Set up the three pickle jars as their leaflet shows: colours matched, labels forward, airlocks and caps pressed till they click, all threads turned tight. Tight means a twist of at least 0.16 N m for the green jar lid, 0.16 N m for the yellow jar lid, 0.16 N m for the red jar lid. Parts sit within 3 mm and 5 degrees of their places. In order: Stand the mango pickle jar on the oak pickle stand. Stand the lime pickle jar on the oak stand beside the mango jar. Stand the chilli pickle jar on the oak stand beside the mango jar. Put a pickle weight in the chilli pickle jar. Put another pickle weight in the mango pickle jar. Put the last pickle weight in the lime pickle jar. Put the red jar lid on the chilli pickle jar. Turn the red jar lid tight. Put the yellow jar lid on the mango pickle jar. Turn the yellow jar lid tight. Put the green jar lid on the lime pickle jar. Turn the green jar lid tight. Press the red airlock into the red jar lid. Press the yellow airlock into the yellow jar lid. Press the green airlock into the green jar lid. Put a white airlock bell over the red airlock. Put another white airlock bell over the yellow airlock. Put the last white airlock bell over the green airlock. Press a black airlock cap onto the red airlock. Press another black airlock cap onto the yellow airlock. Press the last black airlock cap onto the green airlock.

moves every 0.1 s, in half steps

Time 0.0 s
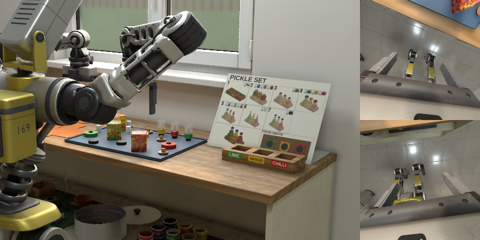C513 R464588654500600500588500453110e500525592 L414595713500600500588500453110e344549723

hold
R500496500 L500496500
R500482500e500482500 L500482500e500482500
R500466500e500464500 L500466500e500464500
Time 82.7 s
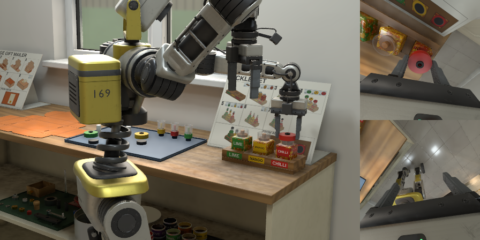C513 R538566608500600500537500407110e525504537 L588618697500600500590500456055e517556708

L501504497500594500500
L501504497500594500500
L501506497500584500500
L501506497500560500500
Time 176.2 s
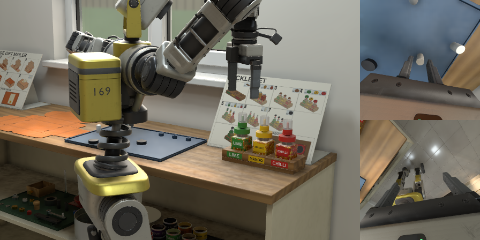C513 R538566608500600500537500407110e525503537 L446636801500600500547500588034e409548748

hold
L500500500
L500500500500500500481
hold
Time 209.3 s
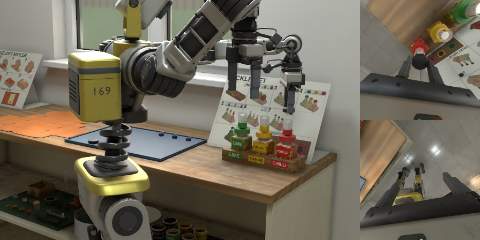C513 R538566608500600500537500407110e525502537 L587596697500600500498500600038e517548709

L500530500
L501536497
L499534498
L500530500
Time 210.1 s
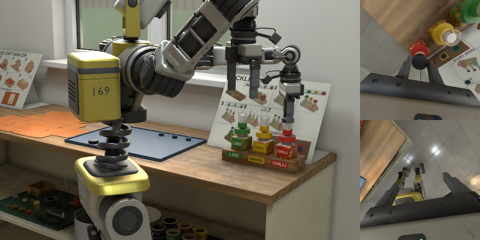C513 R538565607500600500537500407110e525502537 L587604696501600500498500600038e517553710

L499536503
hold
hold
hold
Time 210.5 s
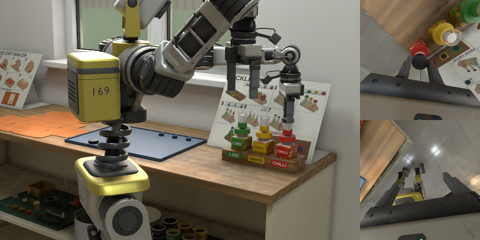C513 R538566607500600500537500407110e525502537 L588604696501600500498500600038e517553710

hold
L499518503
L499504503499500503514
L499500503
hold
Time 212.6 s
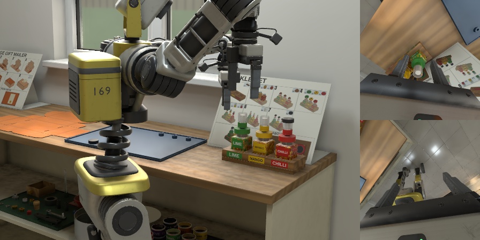C513 R538566608500600500537500407110e525502537 L535599720501600500498500600055e472555754

L390536549
L390536549
L389534547
L389534547
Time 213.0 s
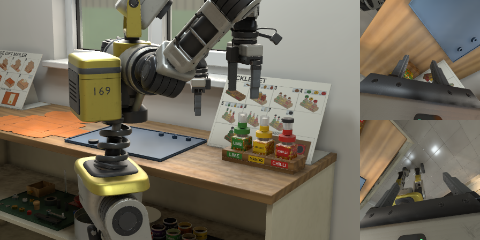C513 R538566608500600500537500407110e525502537 L511606731501600500498500600055e444555758

L390534549
L390534549
L387534548
L387534548e393462446
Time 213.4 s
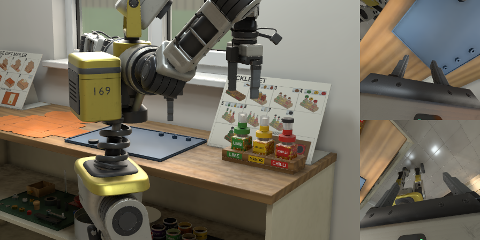C513 R538566608500600500537500407110e525502537 L487614742500600500498500600055e416547752

L390534549e406464441
L392532548e419462438
L390534549e433464439
L392536548e448472445
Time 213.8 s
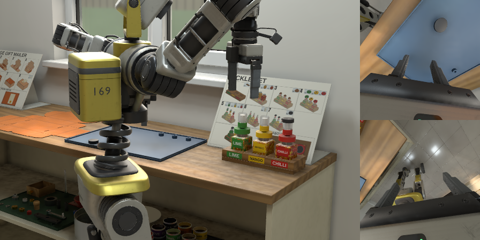C513 R538566608500600500537500407110e525502537 L463621753500600500498500600055e397539739

L400538543e464478456
L413538538e475486468
L440532527
L468524513
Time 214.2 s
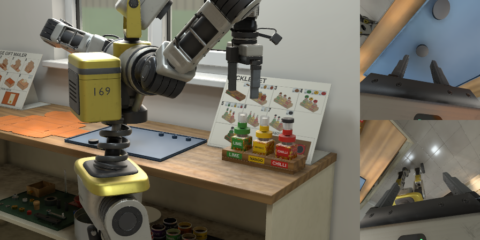C513 R538566608500600500537500407110e525503537 L444629762500600500498500600055e391536732

L487514505
hold
hold
hold
hold
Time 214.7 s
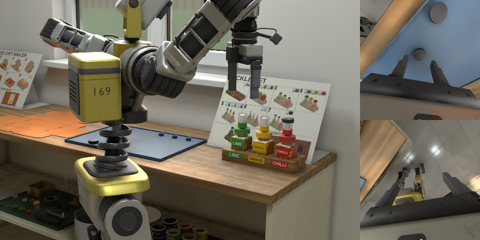C513 R538566608500600500537500407110e525503537 L443631762500600500498500600055e391536732

L502510499500502500500
L502522499
L500538500
L501548502
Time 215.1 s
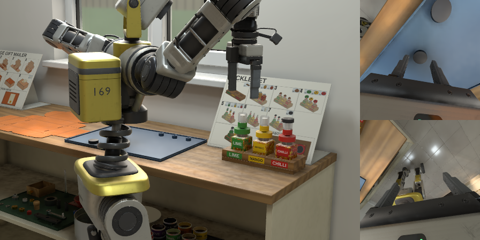C513 R538566608500600500537500407110e525503537 L443637762500600500499500600055e393537734

L500542500
L500528500
L500514500
hold
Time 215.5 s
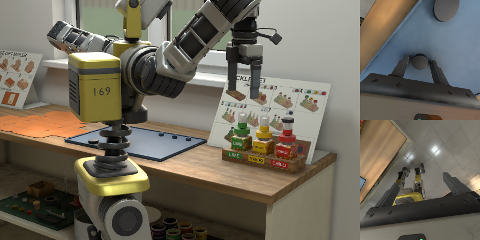C513 R538566608500600500537500407110e525503537 L443642762500600500499500600055e396539737

hold
L500498500500500500472
hold
L500500500
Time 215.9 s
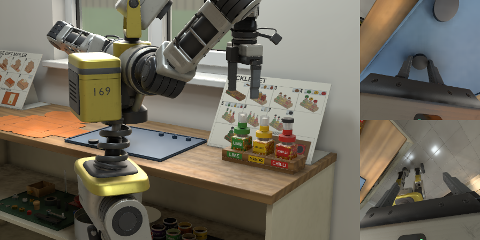C513 R538566608500600500537500407110e525503537 L443642762500600500499500600038e396539737

hold
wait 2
L500484500
L503468498e483496482
L520452491
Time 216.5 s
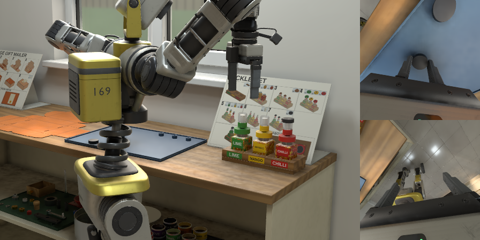C513 R538566608500600500537500407110e525502537 L443639762500600500499500600038e394538735

L546442483
L575442471
L599446460
L610452456
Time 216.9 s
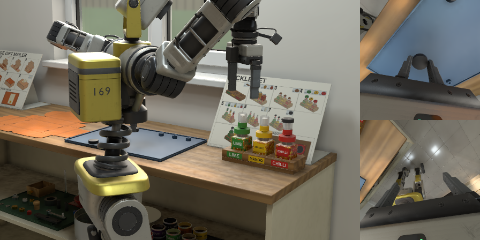C513 R538566608500600500537500407110e525502537 L458626756500600500499500600038e397539738

L612456455
L612460455
L615460455
L615460455
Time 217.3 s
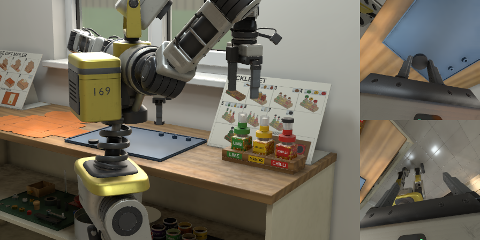C513 R538566608500600500537500407110e525502537 L483617746500600500499500600038e413546750

L614460454
L614462454
L615460455e628524526
L614460454e630512514
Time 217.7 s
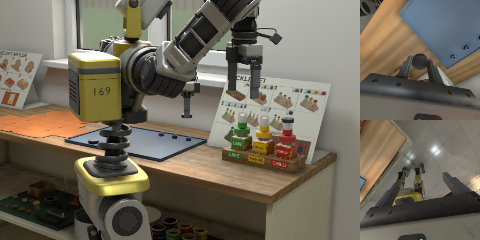C513 R538566608500600500537500407110e525502537 L508608735500600500499500600038e439554758

L614460454e633502500
L614462454e633502487
L614460454e629496475
L614460454
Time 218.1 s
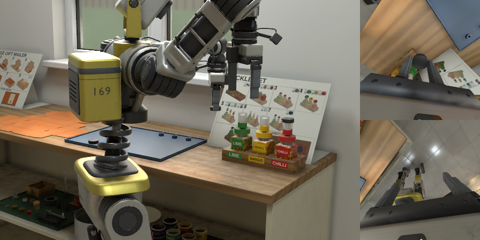C513 R538566608500600500537500407110e525503537 L533599725499600500499500600038e468554755

L614460454
L614464454
L614470454
L604488459
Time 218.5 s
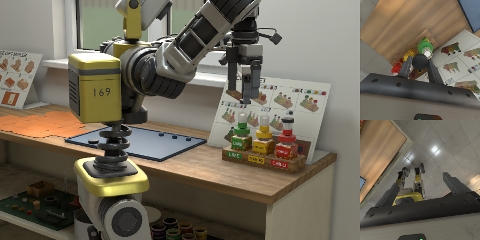C513 R538566608500600500537500407110e525503537 L557591714499600500499500600038e493550743

L587506467
L555520480
L525526491
L506520499
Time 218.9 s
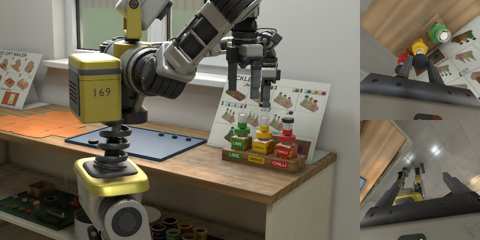C513 R539566608500600500537500407110e525503537 L570594709500600500499500600038e503551733

L503508501
hold
hold
L498516501
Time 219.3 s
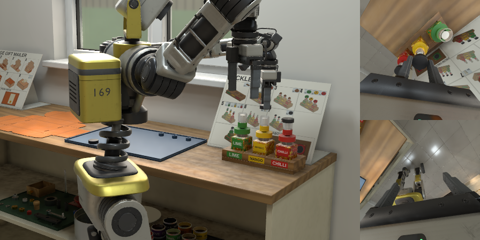C513 R538566608500600500537500407110e525503537 L570595709500600500499500600038e503551733

L498532501
L500538500
L500534500
L500530500
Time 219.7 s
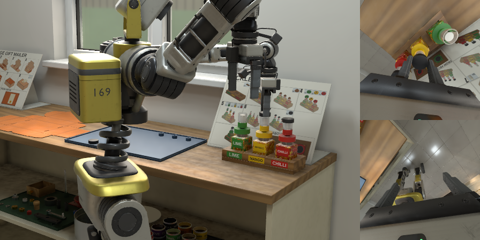C513 R538566608500600500537500407110e525503537 L570603709500600500499500600038e503555733

L500528500
L500528500
L498536501
L498536501
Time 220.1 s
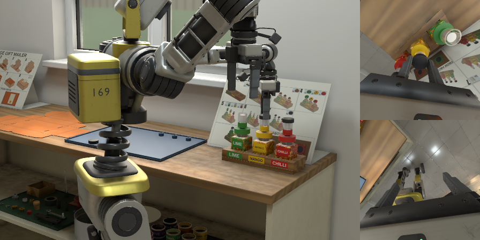C513 R538565607500600500537500407110e525503537 L570604709501600500499500600038e502555733

hold
hold
L498518501
L498504501500500504514
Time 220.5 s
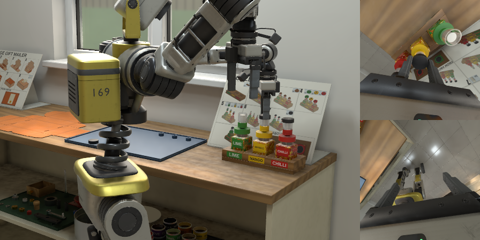C513 R538566607500600500537500407110e525503537 L570604709501600500499500600038e502555733

L498502501
L500498500
hold
L500494500
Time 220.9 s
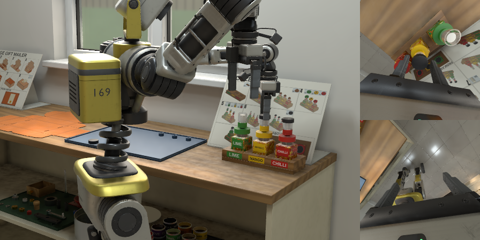C513 R538566608500600500537500407110e525503537 L570604709500600500499500600052e503555733

L500484500
L498470501
L482460505
L460460514500498500503
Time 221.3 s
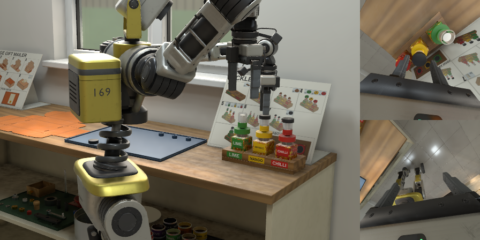C513 R539566608500600500537500407110e525503537 L569598709500600501499499600052e502553734

L428474527
L402494538498496501500
L386512542498492501500
L383522541500490500500
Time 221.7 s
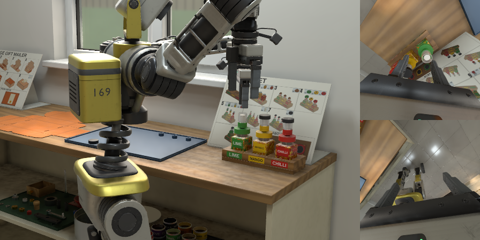C513 R538566608500600500537500407110e525503537 L549596717500600500495500600055e485553748

L382526540500488500500
L382526540498486501500
L381528542499484503500
L383528541499484503500
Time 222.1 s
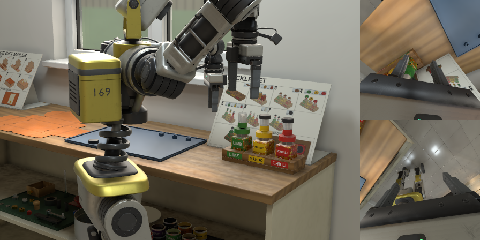C513 R538566608500600500537500407110e525503537 L524602726501600500485500599055e459555757

L383528541499484503500
L383526541500484500500
L383526541500484500500
L385526540498484501500
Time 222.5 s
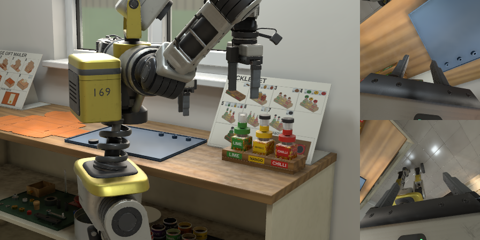C513 R538566608500600500537500407110e525503537 L498607736501600500473500596055e429552756

L385526540499486503500
L383526541501486502500
L383526541500484500500
L383526541500484500500e404464421
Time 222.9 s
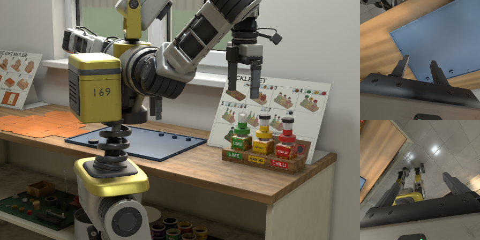C513 R538566608500600500537500407110e525503537 L473613745500600500462500593055e403543744

L383524541501484502500e420472421
L384526543501484502500e432472421
L384526543500484500500e446476425
L385526540500486500500e457482432
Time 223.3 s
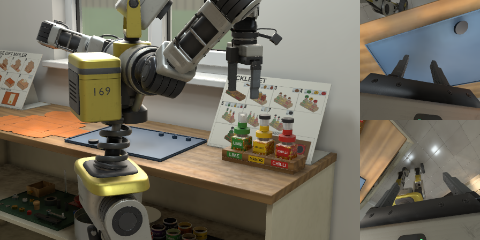C513 R538566608500600500537500407110e525502537 L448619754500600500452500587055e387537727

L385526540500490500500e467488443
L388530541501492502500e477496456
L399534537e486502471
L414534531500498500500e490510483
